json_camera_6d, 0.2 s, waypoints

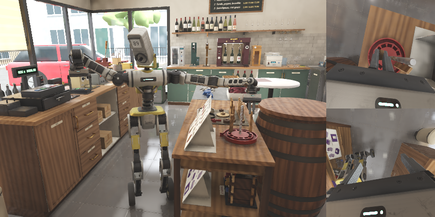R -520 -130 1438, 2 96 28, -98 7 -17, 110. L 577 24 1480, -10 96 -25, -98 -5 20, 11. Base. Camera 645, -2 -96 -28
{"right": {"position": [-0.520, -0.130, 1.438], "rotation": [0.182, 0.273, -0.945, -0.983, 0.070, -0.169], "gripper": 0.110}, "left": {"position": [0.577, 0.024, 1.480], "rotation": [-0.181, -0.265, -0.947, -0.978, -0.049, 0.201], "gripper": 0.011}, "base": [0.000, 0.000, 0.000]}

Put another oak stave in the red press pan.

{"right": {"position": [-0.520, -0.130, 1.438], "rotation": [0.182, 0.273, -0.945, -0.983, 0.070, -0.169], "gripper": 0.110}, "left": {"position": [0.580, 0.037, 1.485], "rotation": [-0.185, -0.263, -0.947, -0.978, -0.040, 0.203], "gripper": 0.000}, "base": [0.000, 0.000, 0.000]}
